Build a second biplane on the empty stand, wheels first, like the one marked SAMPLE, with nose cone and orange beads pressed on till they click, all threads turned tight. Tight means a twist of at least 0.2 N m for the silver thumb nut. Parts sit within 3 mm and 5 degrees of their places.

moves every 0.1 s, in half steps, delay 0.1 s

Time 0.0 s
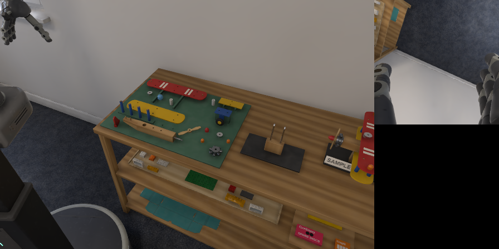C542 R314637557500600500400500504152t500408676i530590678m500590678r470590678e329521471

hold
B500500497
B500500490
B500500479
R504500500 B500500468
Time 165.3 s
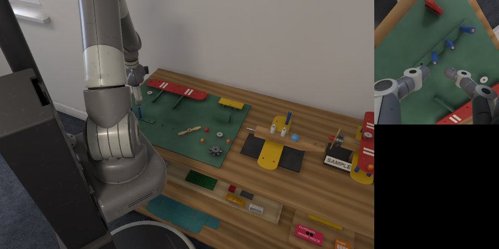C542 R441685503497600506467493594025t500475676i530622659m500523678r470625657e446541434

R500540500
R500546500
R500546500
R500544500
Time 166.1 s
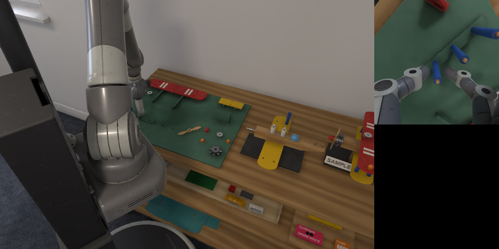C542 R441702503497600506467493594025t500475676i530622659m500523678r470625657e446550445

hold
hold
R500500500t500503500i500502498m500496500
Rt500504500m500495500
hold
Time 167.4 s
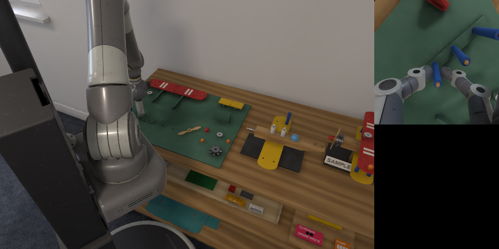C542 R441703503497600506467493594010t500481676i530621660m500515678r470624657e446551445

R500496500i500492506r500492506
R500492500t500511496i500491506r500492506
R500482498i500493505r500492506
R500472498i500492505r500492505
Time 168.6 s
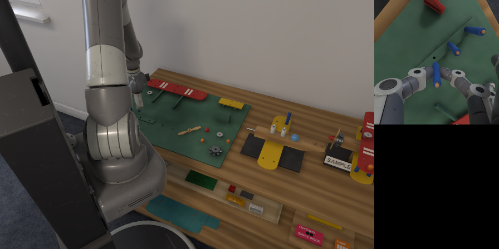C542 R441694503497600507467493594007t500483675i530599674m500513677r470599675e447545439

R502500500
R512498497r500499500
R528498495500502500500
R551496490500506500500
R571494487500508500500r500498501
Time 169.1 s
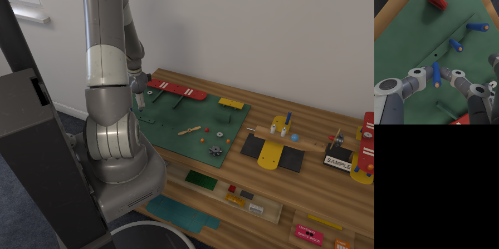C542 R444693502497600507468493594007t500483675i530595676m500513677r470596676e448545439

R589492484500508500500
R601492483500510500500
R605492481500510500500
R605492481498510500500
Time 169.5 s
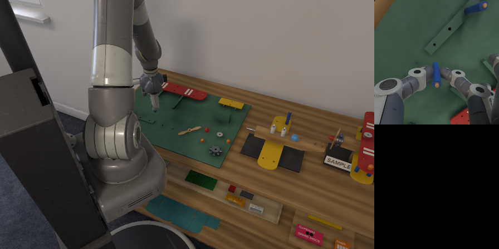C542 R460692499498600507473493596007t500483675i530595676m500513677r470595676e458543437

R605494481498512500500e540498492
R605494483500512498500
R605492483500510498500
R605492481498510500500
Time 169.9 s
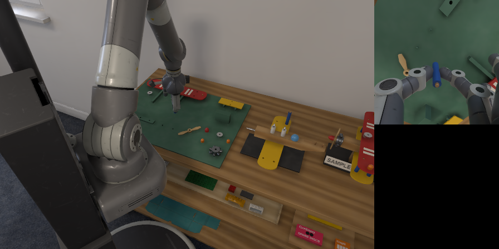C542 R484691495498600506482493598007t500483675i530595676m500513677r470595677e468542434

R605492481498510500500
R605492483500510498500
R605492483500510498500
R605492481500510500500
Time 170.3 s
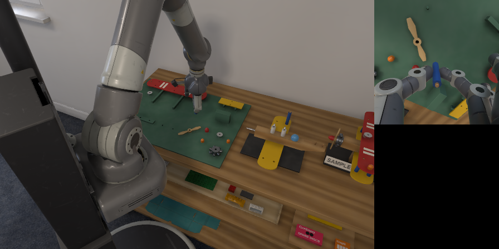C542 R507689491499600506489494599007t500483675i530595676m500513677r470595677e479543432

R605492481500510500500
R605492481500512500500
R605492483500512498500
R605494483500510498500
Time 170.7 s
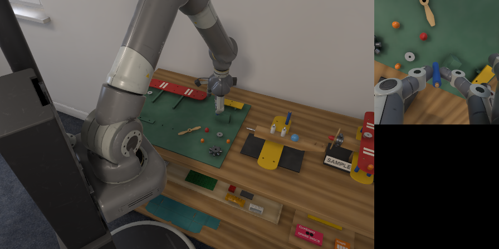C542 R534687486499600506499494600007t500483675i530595676m500513677r470595677e490546430

R605492483500510500500
R605492481500510500500
R605492481500510498500
R603492481500510498500
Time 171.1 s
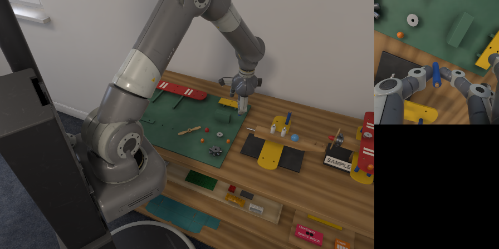C542 R554685483500600506505494600007t500483675i530595676m500513677r470595677e501552429

R603492481500510500500e544540502
R603492483500510500500
R593494484500510498500
R577496486500508498500
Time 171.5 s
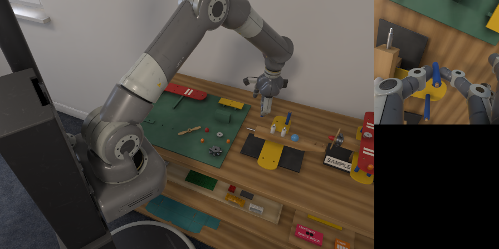C542 R581683478500600505514495599007t500483675i530595676m500513677r470595677e511561428

R555496491500506500500
R536496496
R518498497
Rt500511495m500485494
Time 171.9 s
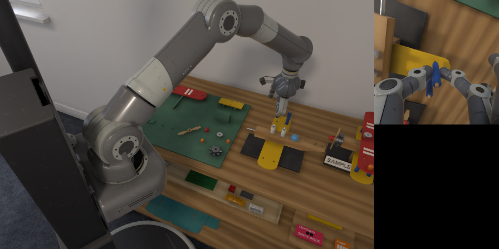C542 R594682476500600505519495598007t500483675i530595676m500513677r470595677e518568428

hold
hold
R500504500
R500510500
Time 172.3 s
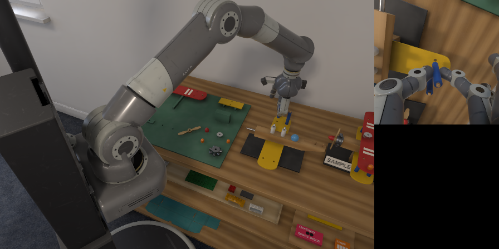C542 R594682476500600505518495598007t500483675i530595676m500514678r470595677e518568428

R500514500
R500516500
R500516500
R500516500
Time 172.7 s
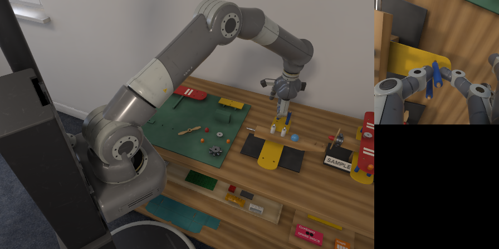C542 R594685476501600505518495598007t500483675i530595676m500514678r470595677e519570428

R500512500
R500508500
R500506500
hold
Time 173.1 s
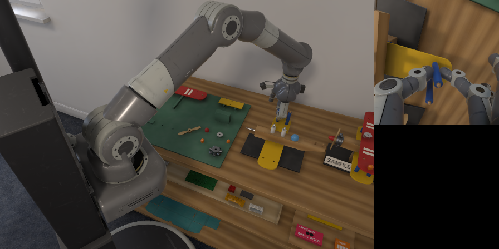C542 R594688476501600505518495598007t500483675i530595676m500514678r470595677e520571428

hold
hold
hold
hold
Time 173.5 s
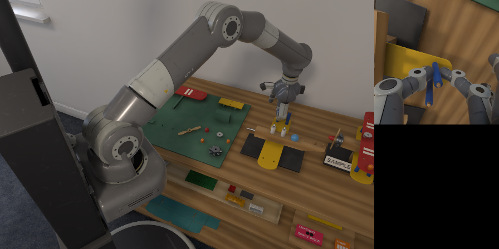C542 R594689476501600505518495598007t500483675i530595676m500514678r470595677e520571429

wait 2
Rt500507497m500489496
Rt500502499m500497499
Rt500499500m500501500
Rt500498500m500502500
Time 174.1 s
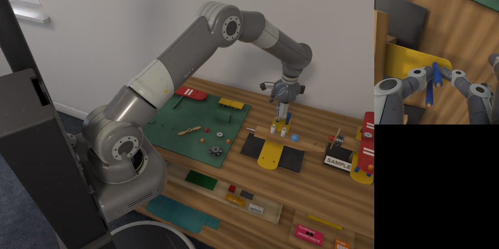C542 R594689476501600505518495598008t500483675i530595676m500514678r470595677e520571428

Rt500497500m500503500
Rt500495500i500502499m500505500r500502499
Rt500494500i500514492m500506500r500516491
Rt500496501i500520489r500519489
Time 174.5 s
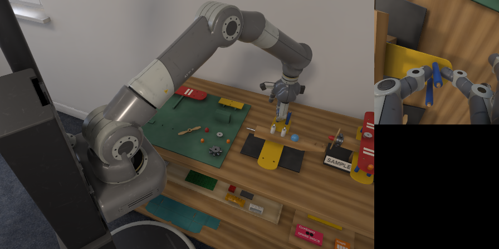C542 R594689476501600505518495598014t500480675i530595676m500517678r470595677e520571428

Ri500518490r500519488
Ri500513491r500516489
Rt500499500i500511491r500512491
R500496498i500509493r500508493
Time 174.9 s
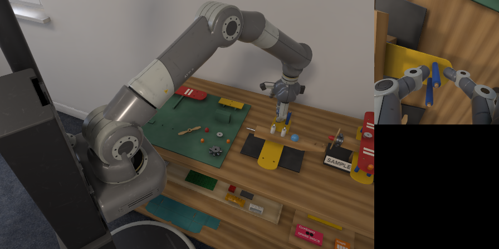C542 R594689476501600505518495598023t500476676i530615665m500522678r470616664e520571428

R500488498i500507495r500503497
R500474498r500504496
R496462500r500503497
R486456499
